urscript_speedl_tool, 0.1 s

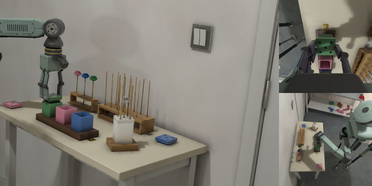R -299 411 1600, 0 100 0, 72 0 70, 55. Base. Camera 520, 2 23 97, 100 -8 0

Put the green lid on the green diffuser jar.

speedl(in_tool([-0.022, -0.002, 0.010, 0.00, 0.00, 0.00]), a=5)
rq_move(154)
set_base([0.000, 0.000, 0.00])
